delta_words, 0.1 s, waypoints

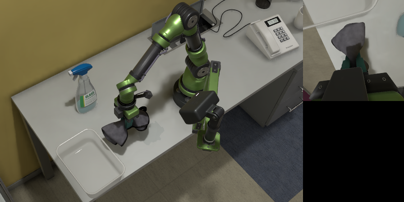R -24 1286 827, 0 100 0, -60 0 80, 19. Camera 1404, 5 81 59, 100 -6 0

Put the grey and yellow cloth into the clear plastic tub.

R tipaway 0 close 9
